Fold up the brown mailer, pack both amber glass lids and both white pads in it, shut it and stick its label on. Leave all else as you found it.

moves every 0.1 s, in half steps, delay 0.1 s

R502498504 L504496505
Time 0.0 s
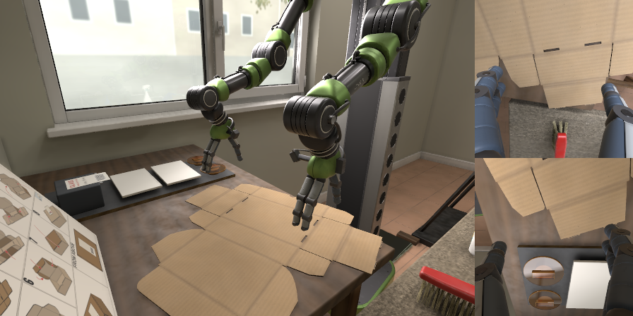C520 R488577458500600500424500435126t500425646i512574647m488574647e531491505 L547578379500600500576500565126t500575645i512426647m488426647e591480418

hold
hold
R503498501
hold
hold
L504496503
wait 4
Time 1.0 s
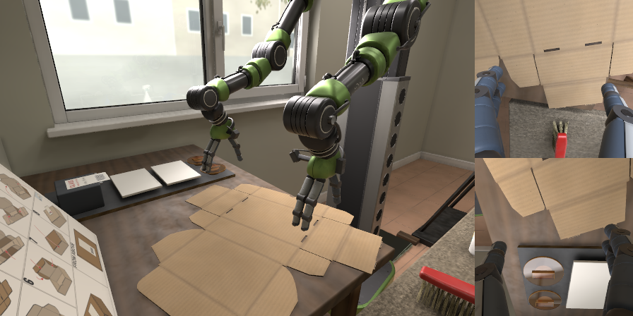C520 R488577458500600500424500435126t500425646i512574647m488574647e531491505 L547578379500600500576500565126t500575645i512426647m488426647e591479417

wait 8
B503503498
B512512493
B523523487
B532532482
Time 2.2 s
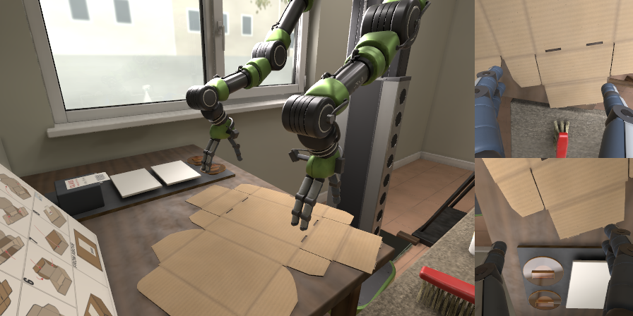C520 R487577457500600499423500436126t500425646i512574647m488574647e530490499 L545576377500600499577500564126t500575645i512426647m488426647e588479411

B538537480
B540538479
B537535480
R503496510 B529528483
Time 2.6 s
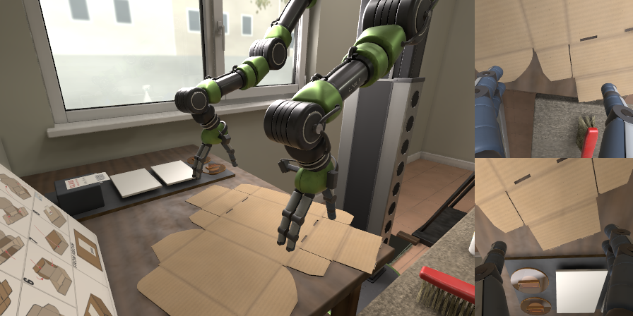C520 R480577440500600501420501440126t500425646i512574647m488574647e527490483 L534578357500600501580499560126t500575645i512426647m488426647e579479391

B519519489
hold
hold
hold
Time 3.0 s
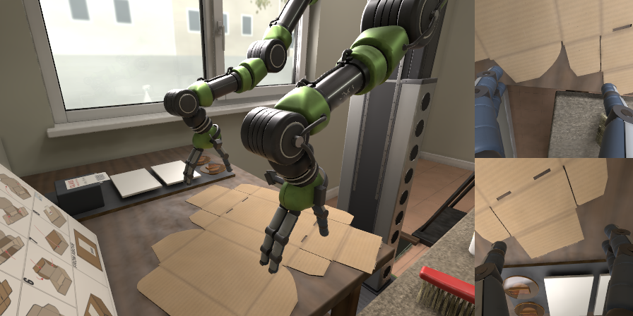C520 R478577435500600500418500443126t500425646i512574647m488574647e527492479 L528578350500600500582499557126t500575645i512426647m488426647e577480386

hold
hold
hold
hold
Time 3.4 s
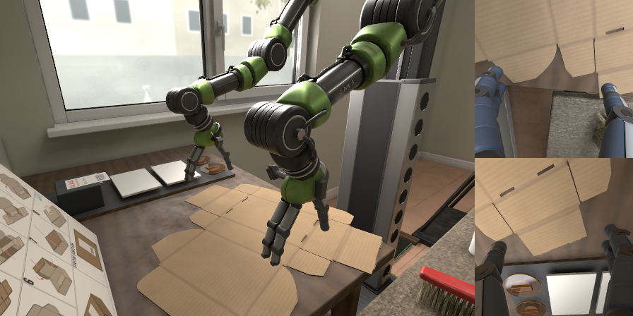C520 R478577436500600500418500443126t500425646i512574647m488574647e526491478 L529577352500600500582500557126t500575645i512426647m488426647e576479385

hold
hold
hold
hold
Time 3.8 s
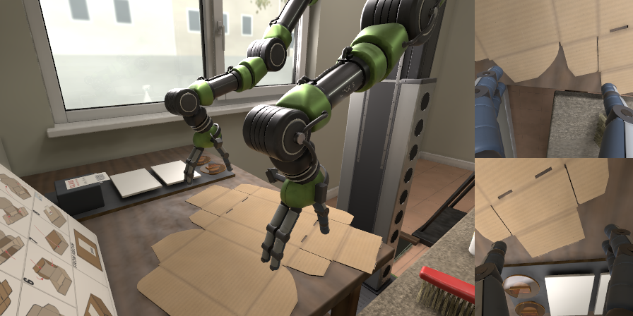C520 R478577436500600500418500443126t500425646i512574647m488574647e526491478 L529578351500600500582500557126t500575645i512426647m488426647e576479385

hold
hold
R499498494496510502500t500504500i500496500m500496500 L501506493495486504500t500496500i500504500m500504500
R496496487493518504500t500512500i500488500m500488500 L497514486489472510500t500488500i500512500m500512500
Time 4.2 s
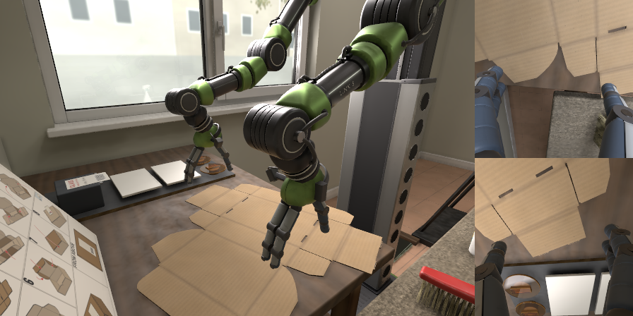C520 R478577436500600500418500443126t500425646i512573647m488573647e526491478 L529578351500600500582500558126t500575645i512426647m488426647e576479385

R493494481491526504500i500489500m500489500 L498520481486460513500t500488500i500512500m500512500
R492494479489530505500t500511499i500490499m500490499 L499520480487456515500t500489500i500511500m500511500
R492492479488530503500t500511499i500490499m500490499 L501518479487452515500t500489500i500511500m500511500
R490494480488530503500t500511500i500489500m500489500 L503516479488452517500t500489500i500511500m500511500
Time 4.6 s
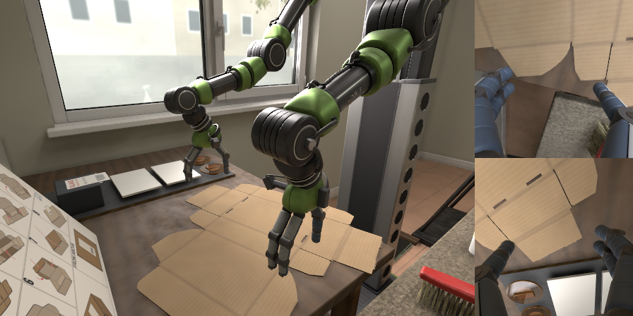C520 R476577433497600496411496455103t500440646i512559647m488559647e526491479 L528581348494600493568509573102t500561646i512441647m488441647e581484385

R489492478490530503500t500512500i500488500m500488500 L505512482490452516500t500489500i500511500m500511500
R490490480489532501500t500513497i500487497m500487497 L507510483492452515500t500489498i500511497m500511497
R492488479489532501500t500512492i500488492m500488492 L509506487494452514500t500489494i500511493m500511493
R493488481489532501500t500513485i500487485m500487485 L513504489494452514500t500488488i500513487m500513487
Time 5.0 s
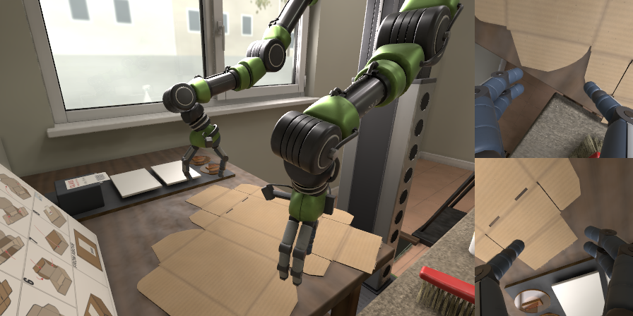C520 R474576429495599491405493471071t500456644i512543645m488543645e525492480 L528583344489598485545518588073t500546645i512456645m488456645e588490388

R492488479490530498500t500512487i500488487m500488487 L514500493496452515500t500488486i500512487m500512487
R493488481490530498500t500511492i500489492m500489492 L517498494498450514500t500489490i500511491m500511491
R493486481489532496500t500501500i500500499m500500499 L518494496500450513500t500492496i500503498m500503498
R494486483489532496500t500510495i500493497m500493497 L520492499503452514500t500496499i500502499m500502499
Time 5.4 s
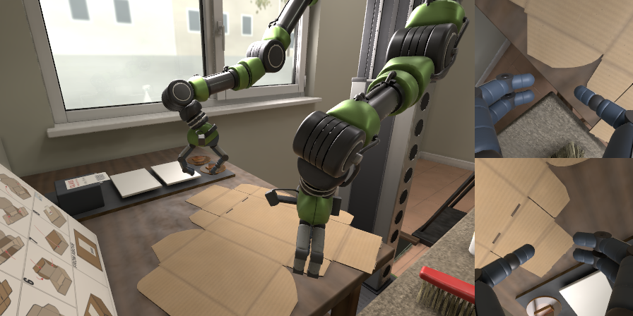C520 R473574425494599486401492488041t500470630i512528631m488528631e525492481 L530584343487597480518522596043t500531631i512471631m488471631e596497392

R494486483491532495500t500503498i500498499m500498499 L521488503503452514500t500496499i500504499m500504499
R494484483491530495500t500510495i500492497m500492497 L523486507505452515500t500493496i500506497m500506497
R496484482490530494500t500499502i500499501m500499501 L525482510505452515500t500487493i500510496m500510496
R496482482490530494500t500503500i500497500m500497500 L526480512508452516500t500498500i500502500m500502500
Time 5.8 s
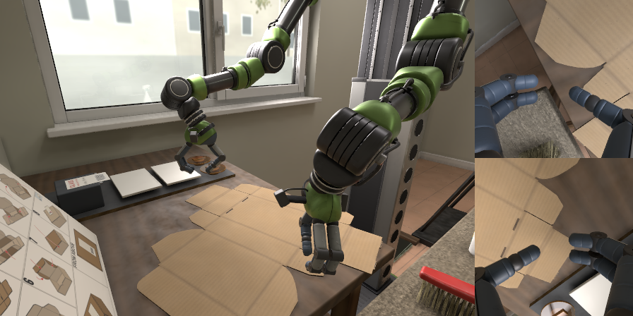C520 R472572422494598483400495506029t500477627i512524629m488524629e525493483 L533582343485596478490521597031t500524628i512475630m488475630e605502397

R497482484491530491500t500497503i500501502m500501502 L526476516510452515500t500504503i500498502m500498502
R497482484491530491500t500498501i500501501m500501501 L526472521511452514500i500497502m500497502
R497480484490530489500 L527468524514454515500
R497480484490530489500 L528464526515454517500
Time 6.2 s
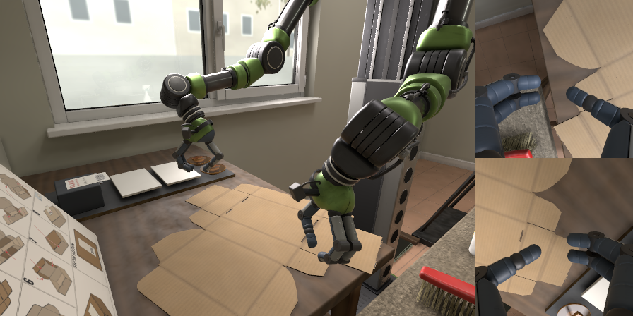C520 R471569419495598479403500523032t500475629i512524630m488524630e525493484 L537578345483596479463514592031t500525629i512476630m488476630e613507403

R497478484490530489500 L528460531517456516500
R497478484492528488500 L530458534519456517500
R497476484491528486500 L529452537519458517500
R497476486491528486500 L529450541522458518500
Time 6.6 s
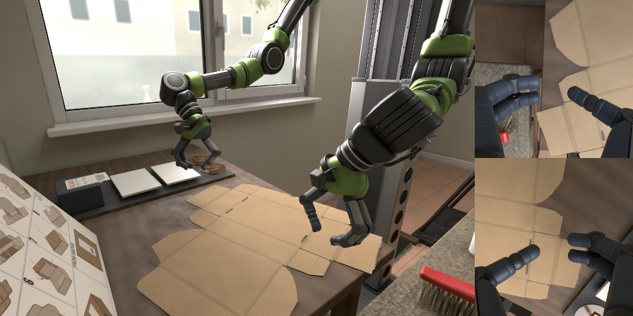C520 R470566416497597475408507538033t500475629i512524631m488524631e525493485 L541572350479596483441501580032t500525630i512476630m488476630e622510411

R497476486491528486500 L528444544523460520500
R498478487491526486500 L528442544524462517500
R500482491493518490500 L521456534518474514500
R500488496 L512474521
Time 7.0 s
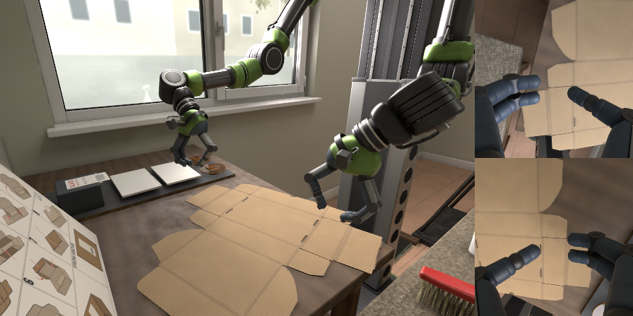C520 R470563413501596471415516551033t500475629i512524631m488524631e525494486 L545564357473596490425485565032t500525630i512476630m488476630e629512419

R502494499498504496500
hold
hold
hold
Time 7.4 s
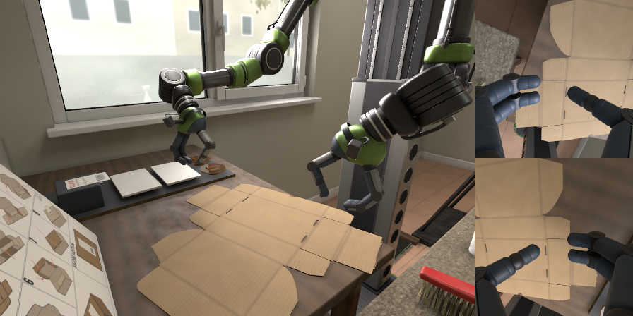C520 R469562413502595470417519553033t500475629i512524631m488524631e525494486 L546562358471595492423482561032t500525630i512476630m488476630e630512420

hold
hold
R504498503 L504498503
R504498503 L504498503
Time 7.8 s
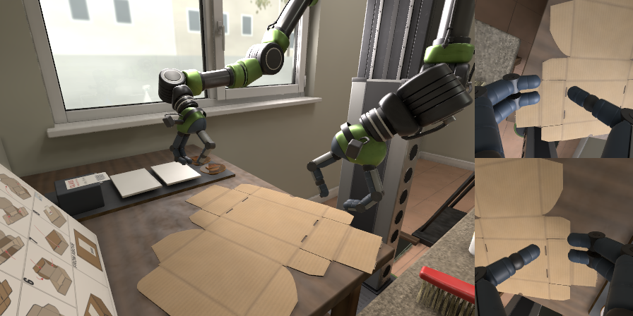C520 R470562413502595470417519553033t500475629i512524631m488524631e525494486 L546562358471595492423482561032t500525630i512476630m488476630e630512420

R504498503
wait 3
R502506504e499506498 L501506502e499508498
R501520502e499520498 L501520502e499522498
R501538502e499538498 L501538502e499540498
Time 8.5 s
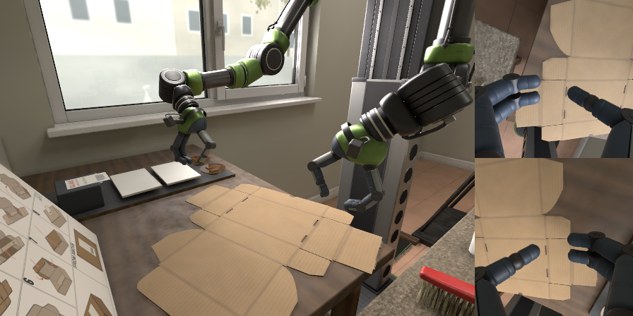C520 R470562413502595470417519553033t500475629i512524631m488524631e525495486 L546562359471595492423482561032t500525630i512476630m488476630e630513420

R503554501e497550499 L503554501e499552498
R503566501e496554497 L503568501e499556498
R503566501e496554497 L503566501e499558498
R501562502e496554497 L501562502e499558498
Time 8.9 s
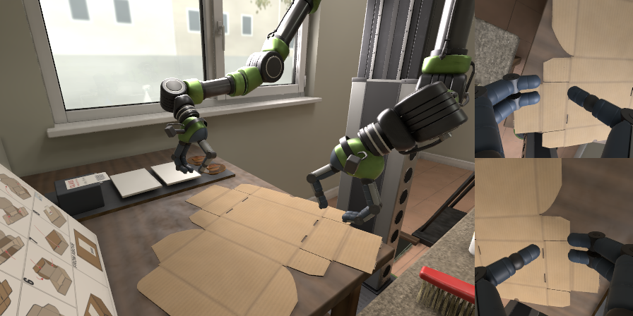C520 R470571413502595470417519553033t500475629i512524631m488524631e525504486 L546571359471595492423482561032t500525630i512476630m488476630e630522420

R501558502e496556497 L501558502e498558496
R501556502e497556499 L501558502e498558496
R501558502e497556499 L501558502e498558496
R501556502e497556499 L500558500e498558496
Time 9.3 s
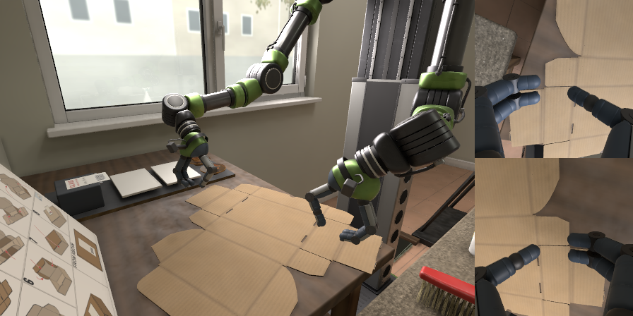C520 R470581413502595470417519553033t500475629i512524631m488524631e525513486 L546581359471595492423482561032t500525630i512476630m488476630e630531420

R501552502e499556498 L500552500e498558496
R501542502e502558499 L503542501e499556498
R503526501e502540499 L503526501e499540498
hold
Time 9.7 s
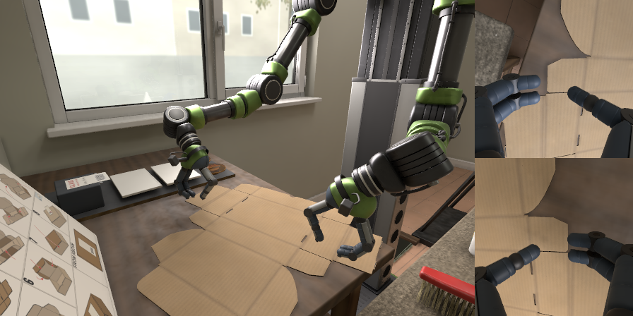C520 R470589413502595470417519553033t500475629i512524631m488524631e525522486 L546589359471595492423482561032t500525630i512476630m488476630e630540420

hold
hold
L501500502
hold
hold
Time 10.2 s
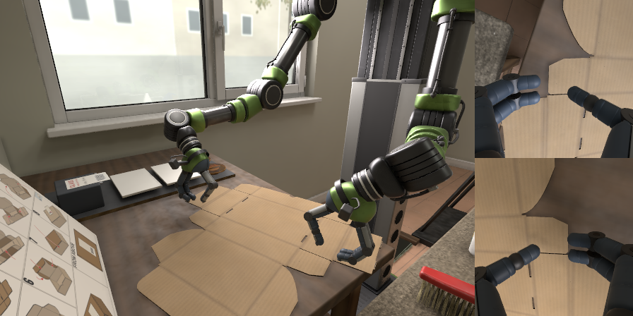C520 R470590413502595470417519553033t500475629i512524631m488524631e525523486 L546590359471595492423482561032t500525630i512476630m488476630e630541420

R498522505 L495522504500498500500
R496542506 L491542509
R497552508501502502500 L489552510
R496548506 L491550509
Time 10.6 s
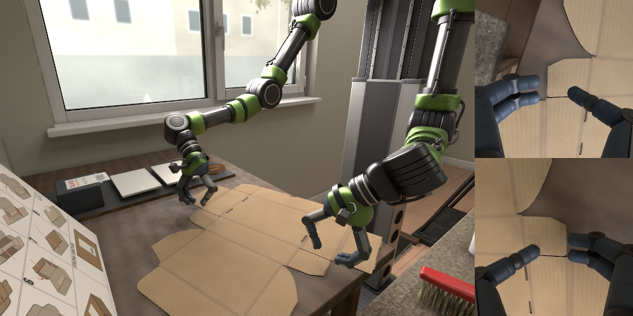C520 R469595413502595470417519553033t500475629i512524631m488524631e523522485 L545595359471595492423482561032t500525630i512476630m488476630e630541420

R498538505 L496540506
R500528504498500501500 L500530504
R501516502 L501518502
hold
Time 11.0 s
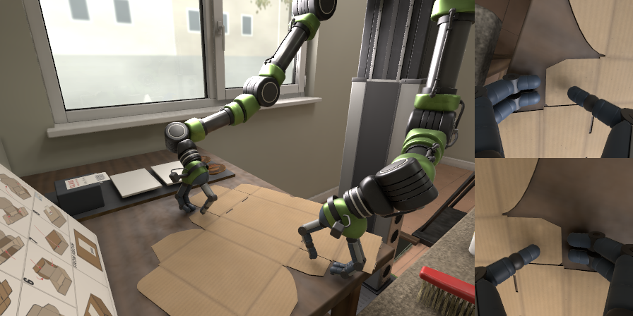C520 R469600414501595469418518554032t500475629i512524631m488524630e522520485 L544600360471595491423482561032t500525630i512476630m488476630e630541420

Lm500499501
hold
Rm500502502
Lm500498502
R504504500 Lm500498503
R510500497m500503503 L496500506
R513498494 L491498509m500497503
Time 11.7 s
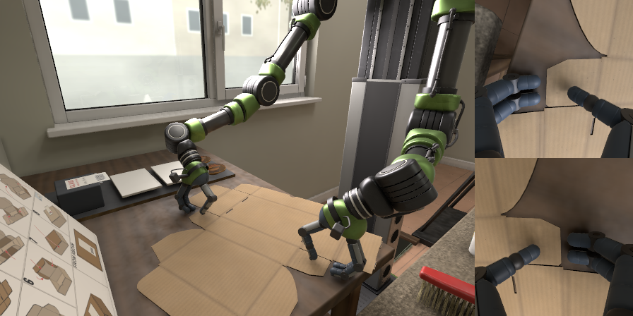C520 R469601414501595470418518554032t500475629i512524631m488523629e522520484 L544601360471595491423482561032t500525630i512476630m488477629e630541420

R517498489m500503503 L486498513
R520500490 L484500512m500499502
R524502504501508497500m500500502 L483500506503508501500
R527502524501516497500 L481502498504516500500m500501502
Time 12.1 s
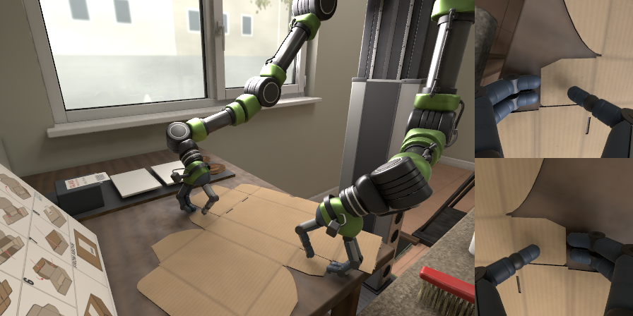C520 R471600413501595470418518554034t500475629i512524631m488527631e524522485 L542600361471595491423482561033t500525630i512476630m488473631e629541419

R535502545505526493500m500498501 L476502492507524496500
R542504559509532491500 L472502489510530493500m500501501
R547504564514534484500m500498500 L468504489515534486500m500502501
R549506565519536480500 L466504490520536481500
